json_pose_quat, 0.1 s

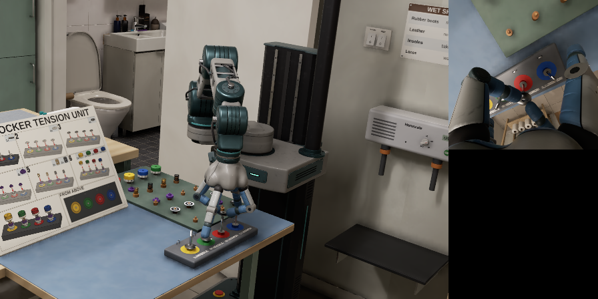R 538 235 64, 0 0 -100, -24 97 0, 16, tips 0 -17 127, 110 0 149, 0 18 128, -109 0 150. Base. Camera 1753 1059 722, -78 -54 -31, -59 80 9
{"arm": {"position": [0.538, 0.235, 0.064], "rotation": [0.001, 0.123, -0.992, 0.000], "gripper": 0.016, "thumb": [0.000, -0.017, 0.127], "index": [0.110, 0.000, 0.149], "middle": [0.000, 0.018, 0.128], "ring": [-0.109, 0.000, 0.150]}, "base": [0.000, 0.000, 0.000]}

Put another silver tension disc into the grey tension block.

{"arm": {"position": [0.538, 0.233, 0.062], "gripper": 0.001, "thumb": [0.000, -0.015, 0.126], "index": [0.109, 0.000, 0.149], "middle": [0.000, 0.015, 0.126]}}
